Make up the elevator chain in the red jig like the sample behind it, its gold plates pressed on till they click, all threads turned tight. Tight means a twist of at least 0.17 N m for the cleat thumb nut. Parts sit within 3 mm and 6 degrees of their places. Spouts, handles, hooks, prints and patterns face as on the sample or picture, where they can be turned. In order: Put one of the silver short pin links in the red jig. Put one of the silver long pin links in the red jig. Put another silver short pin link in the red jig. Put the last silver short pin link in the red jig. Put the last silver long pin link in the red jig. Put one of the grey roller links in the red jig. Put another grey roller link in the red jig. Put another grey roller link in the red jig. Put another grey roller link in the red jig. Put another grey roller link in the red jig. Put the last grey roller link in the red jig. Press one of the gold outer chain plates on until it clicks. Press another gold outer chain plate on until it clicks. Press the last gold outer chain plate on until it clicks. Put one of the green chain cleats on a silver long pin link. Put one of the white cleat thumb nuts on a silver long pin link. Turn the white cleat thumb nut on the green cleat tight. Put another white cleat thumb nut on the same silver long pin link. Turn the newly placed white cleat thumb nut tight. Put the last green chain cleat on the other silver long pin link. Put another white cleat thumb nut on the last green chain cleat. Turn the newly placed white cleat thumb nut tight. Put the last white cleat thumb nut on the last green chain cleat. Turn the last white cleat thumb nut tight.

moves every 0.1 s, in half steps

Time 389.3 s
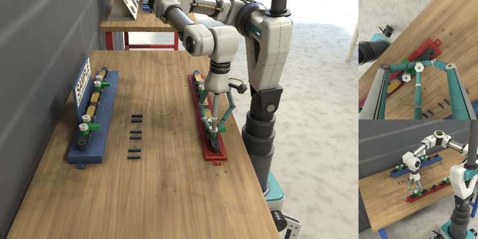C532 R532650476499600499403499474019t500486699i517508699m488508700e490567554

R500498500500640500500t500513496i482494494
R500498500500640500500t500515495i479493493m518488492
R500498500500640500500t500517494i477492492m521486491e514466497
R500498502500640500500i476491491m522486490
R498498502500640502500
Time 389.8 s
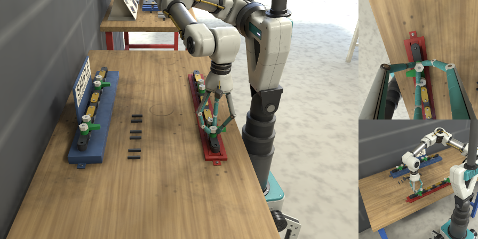C532 R532650475499600500427499568018t500486699i517508699m488507699e493560553

R498498504500638502500i477492491
R498498504500638500500
R498498504500640500500e518460502
R497498506500640500500
R499498506502640500500
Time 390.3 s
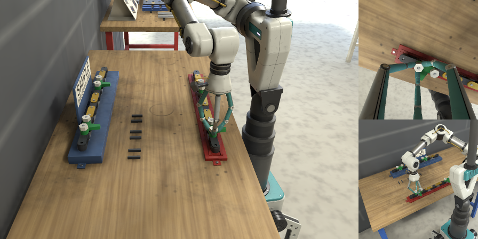C532 R532650475500600501518499598018t500485699i515508698m486506699e497552553

R499498506502640500500
R499498506502640500500i480492492m524489490
R499498508502640500500
R501498508502638500500e532454499
R501498508500638500500t500518494i481490493
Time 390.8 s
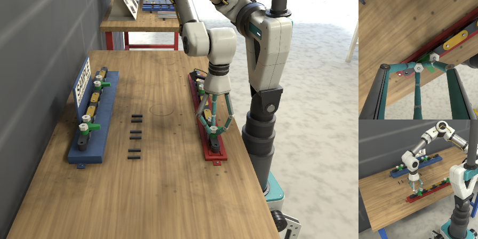C532 R532651475501600501593499538018t500486699i514509698m486506700e503544552

R501498508500640500500
R503498508500640500500
R503498508502640500500
R503498506502632500500
R503498506502594500500i480488492
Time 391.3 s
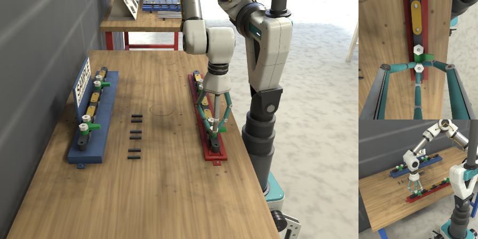C532 R532651475501600500583499444018t500487699i515509699m486507700e512533551

R504498504500552500500
R504498504
hold
hold
hold
R504498504500494498500t500508497i490494496m513493495
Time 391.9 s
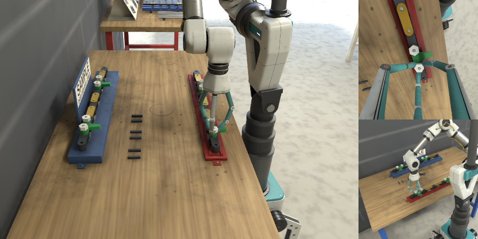C532 R532651475501600499573499432018t500487699i515509699m486508700e515531551

R504498504500488498500t500499500i500500501m500500501
R504498504500472500500i501500500m499500500
R504498502502454500500t500499500i501500500m499501500
R504498502502424500500t500498500i502500499m500501499
R504498500500396500500t500497500i503501500m500502499
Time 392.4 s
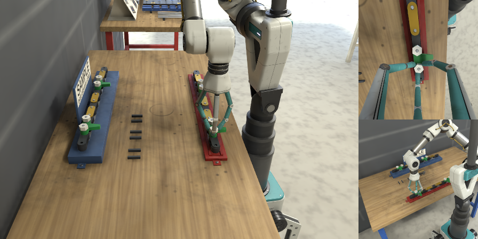C532 R532651476501600500584499446023t500485699i517510699m482508700e512534551

R502498500500378500500t500494500i504502500m497504499
R502498500500370500500t500495500i502501500
R504498500500368500500m499503499
R502498500500366500500t500498501
R502498500500366500500m501499500e468544503
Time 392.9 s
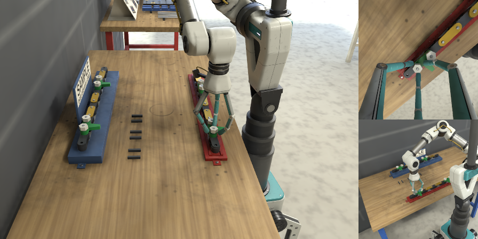C532 R532650476501600501591498540033t500478699i520511699m479512699e503543552

R502500500500366502500i500500501
R502500500500366502500
R502500500500366500500
R502498500500366500500
R502498500500368500500e479534504
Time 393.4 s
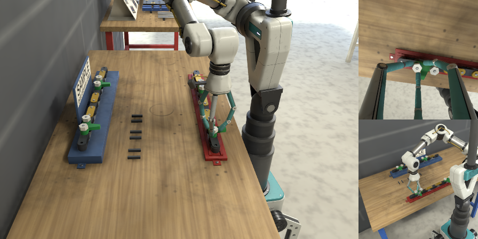C532 R532651476500600502528498596033t500477700i520511700m480511699e497552553

R502498500500368500500
R502498500500366500500
R502498500500366500500
R502498500500366500500
R502498500500366500500
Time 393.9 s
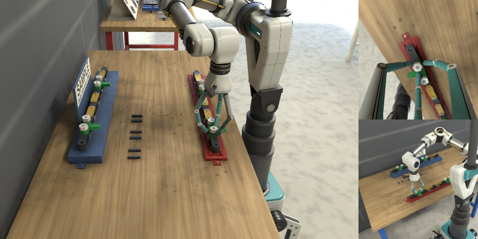C532 R532650476499600500430499571033t500477700i520511700m480511699e494559553

R502500500500366500500
R502500500500366500500e487528507
R502500502500366500500m499503501
R502498500500366500500
R504498500500366500500
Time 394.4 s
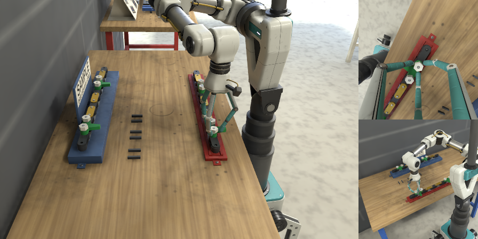C532 R532650476499600499400499492033t500477700i520511700m480511699e491566554

R502498500500366500500
R502498500500366500500
R500498500500366500500
R502498500500374500500
R502500500500410500500
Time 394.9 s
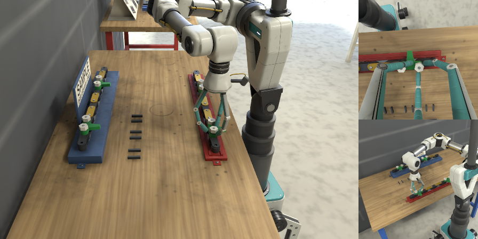C532 R532650476500600499450499413033t500477700i520511700m480512700e489572555

R502500500
R502498500500482500500
hold
hold
hold
Rt500506500i495497500m504497500
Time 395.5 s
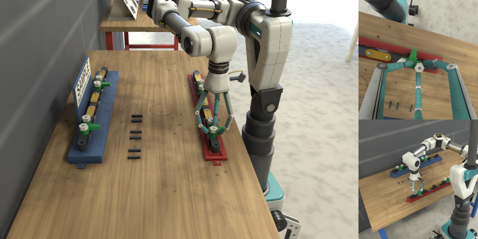C532 R532650476501600499479499402033t500477700i520511700m480512700e489573555

hold
Rt500506500i495497500m505497500
Rt500506500i499500499m505497500
Rt500506500m505497500
Rt500506499m500500499
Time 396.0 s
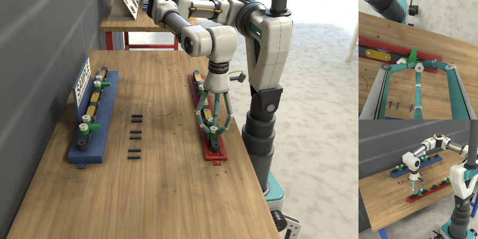C532 R532650476501600499479499402021t500486700i518510700m485509700e489573555

Rt500506498i490494497m508495497
Rt500510496i483490495m515491494
Rt500512495i481489493m518489493
hold
R502498498500524500500t500513495i481489493m518490493
R502498498500566500500e502482504
R502498498500606500500i480490493m519489493
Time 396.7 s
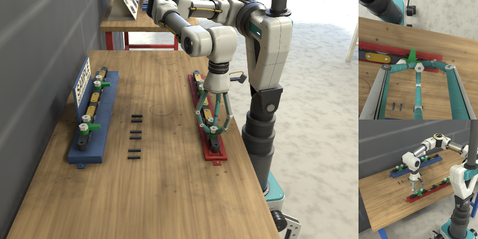C532 R532651476501600499466499406019t500487699i516508700m487508699e489573555

R502498500500628502500t500514495
R502498500500636502500i479490492m519489492
R502498500500638500500t500515494i478490492
R500498500500640500500t500517494i475489491m521487491
R500498500500640500500t500518493i474489490m522486490
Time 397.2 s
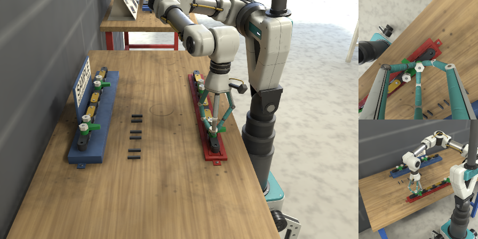C532 R532651476499600499407499464018t500487699i517508700m487508699e490567554

R500498500500640500500e512466499
R500498500500640500500
R498498502500640500500
R498498502502640500500
R498500504502640500500
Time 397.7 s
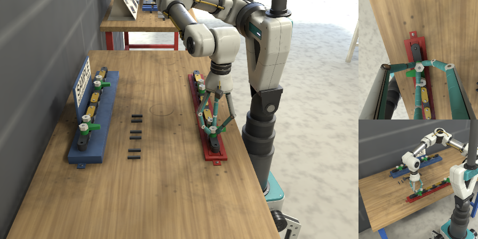C532 R532651475499600500426499567018t500486699i517508700m487507699e493560553

R498498504502640502500i474491490m521487491e518460498
R498498504500640502500
R497498506500640502500
R499498506500640500500
R499498508500640500500
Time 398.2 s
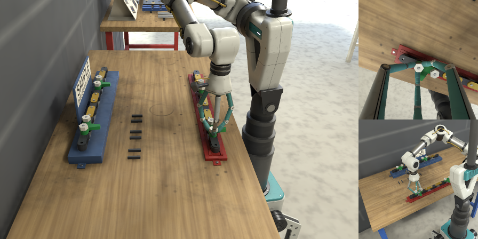C532 R532651475499600501518499598018t500486699i515508699m486506699e497552553

R499498508502640500500i477490491m524490490e524458501
R501498508502638500500e528456499
R501498506502638500500i479488492m526491490
R501498508500638500500
R503498508500640500500
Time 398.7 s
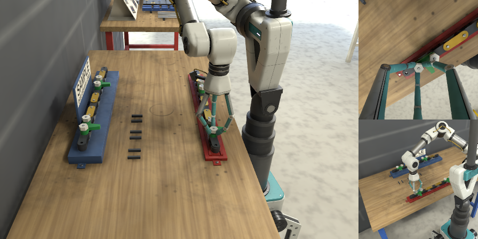C532 R532651475501600501592499538018t500486699i514509699m485506699e503543552

R503498508500640500500
R503498506500640500500
R503498506500640500500
R503498506500616498500
R503498506500572498500t500517494i474492490m522484490
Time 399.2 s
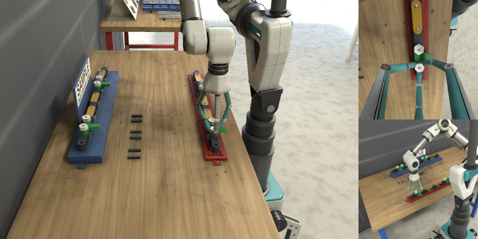C532 R532651475501600500583499444018t500487699i518505700m489511699e512534551

Ri472494490m520481490
Ri471496490m518480490
hold
Ri470496490m518479490
R506498505500504500500
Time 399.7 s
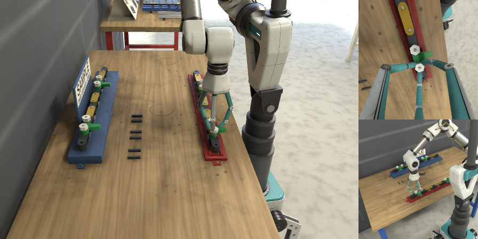C532 R531651475502600499574498433018t500488699i518506700m489511699e513533551

R506498505502514500500i470497490m518478490
R506498505502524500500
R506498505500522500500
R506498505500514500500i470497489m518478489
hold
